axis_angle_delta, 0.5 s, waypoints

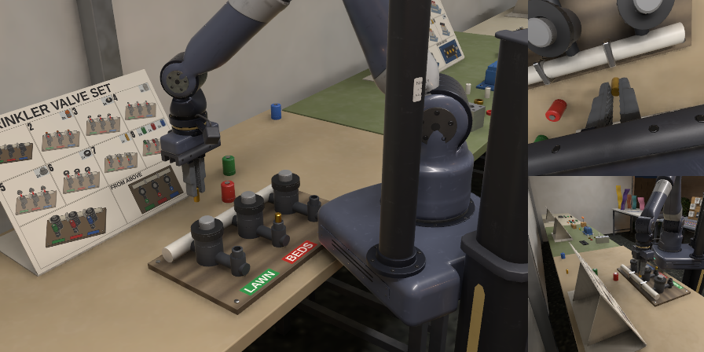R 313 349 114, 1 1 -100, -45 89 0, 11. Base. Camera -694 640 646, 82 -36 -44, -42 -91 -5

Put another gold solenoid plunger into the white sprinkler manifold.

position: -11.8 -1.0 2.7; rotation: -0.99 -0.11 0.13 0.3; gripper: 0.9
base: 0.0 -0.1 0.0
